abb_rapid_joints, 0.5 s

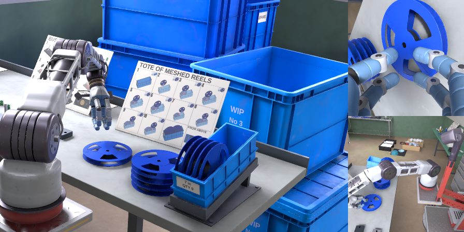R joints -33 71 44 -17 107 -23, 841 271 92, -39 -58 -71, 38 60 -70, 18, tips 18 -17 146, 18 17 147, -18 17 147, -18 -17 147. Torso joints 390. Base. Camera -471 -952 802, 77 53 -35, 59 -80 8
MoveAbsJ [-32.8,70.8,43.7,-17.0,107.0,-23.0], vmax, fine, tool0;
g_MoveTo 17.8;
Set_thumb [18.4,-17.0,146.2];
Set_index [18.4,16.8,146.6];
Set_middle [-18.4,17.1,146.8];
Set_ring [-18.4,-17.1,146.6];
Set_torso [389.5];
Set_base [0.0,0.0,0.0];

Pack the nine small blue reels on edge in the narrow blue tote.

MoveAbsJ [-33.0,76.4,37.5,-17.2,107.5,-23.5], vmax, fine, tool0;
g_MoveTo 17.9;
Set_thumb [18.4,-17.6,145.8];
Set_index [18.4,17.4,145.9];
Set_middle [-18.4,17.0,146.8];
Set_ring [-18.4,-17.7,146.3];
Set_base [0.0,0.1,0.0];
